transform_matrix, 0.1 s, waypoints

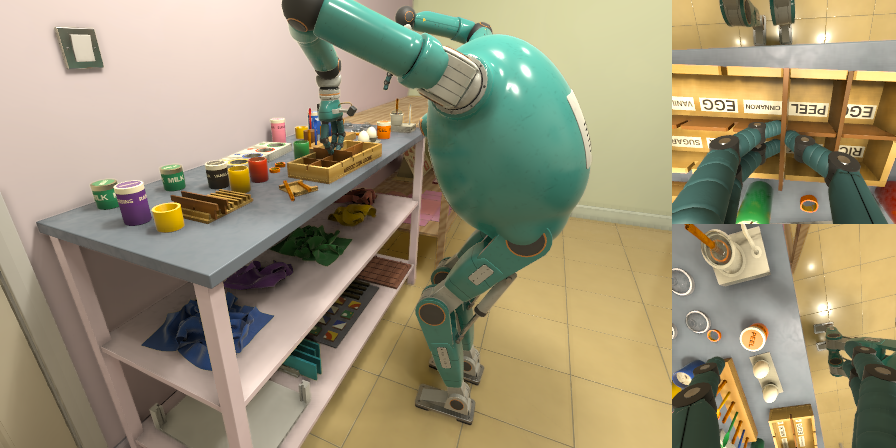R 371 -364 1043, 0 0 -100, -99 17 0, 126, tips 0 -75 146, 12 74 147, -12 74 147. L 424 118 901, 0 -4 -100, 8 100 -4, 0, tips 0 8 145, 12 -9 146, -12 -8 146. Base. Camera -122 1109 1167, 44 -80 -41, -88 -47 -3
right matrix: -0.168 -0.986 -0.004 0.371 -0.986 0.168 -0.005 -0.364 0.005 0.003 -1.000 1.043; gripper: 0.126; thumb: 0.000 -0.075 0.146; index: 0.012 0.074 0.147; middle: -0.012 0.074 0.147
left matrix: -0.997 0.076 -0.001 0.424 0.076 0.996 -0.045 0.118 -0.003 -0.045 -0.999 0.901; gripper: 0.000; thumb: 0.000 0.008 0.145; index: 0.012 -0.009 0.146; middle: -0.012 -0.008 0.146
base: 0.000 0.000 0.000

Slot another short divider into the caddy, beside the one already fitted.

right matrix: -0.160 -0.987 -0.003 0.371 -0.987 0.160 -0.004 -0.364 0.004 0.003 -1.000 1.043
left matrix: -0.997 0.076 -0.001 0.424 0.076 0.996 -0.045 0.118 -0.003 -0.045 -0.999 0.900
